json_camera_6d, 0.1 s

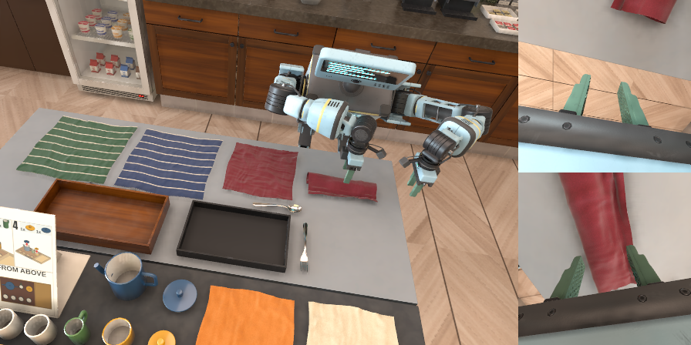R 319 3 1305, -9 68 72, -13 71 -69, 60. L 537 54 1253, -8 67 73, 12 -72 68, 40. Base. Camera 1010, 9 -68 -73
{"right": {"position": [0.319, 0.003, 1.305], "rotation": [0.987, 0.156, -0.023, -0.128, 0.712, -0.691], "gripper": 0.060}, "left": {"position": [0.537, 0.054, 1.253], "rotation": [-0.989, -0.145, 0.024, 0.123, -0.724, 0.678], "gripper": 0.040}, "base": [0.000, 0.000, 0.000]}

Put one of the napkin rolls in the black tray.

{"right": {"position": [0.320, 0.003, 1.307], "rotation": [0.988, 0.155, -0.022, -0.128, 0.715, -0.688], "gripper": 0.060}, "left": {"position": [0.538, 0.054, 1.253], "rotation": [-0.989, -0.144, 0.024, 0.123, -0.726, 0.677], "gripper": 0.040}, "base": [0.000, 0.000, 0.000]}
